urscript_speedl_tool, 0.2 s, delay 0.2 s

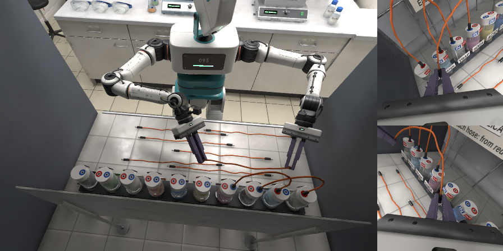R 60 737 325, 39 60 -70, -76 -21 -61, 11. L 413 738 297, -28 58 -77, -82 28 50, 11. Base. Camera 907, 1 83 55, 100 -1 0

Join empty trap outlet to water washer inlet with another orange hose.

speedl(in_tool([0.153, -0.102, 0.117, -0.23, 0.41, 0.31]), a=5) # right
rq_move(254) # right
speedl(in_tool([0.085, -0.012, 0.039, 0.31, 0.38, -0.39]), a=5) # left
rq_move(254) # left
set_base([0.000, 0.000, 0.00])
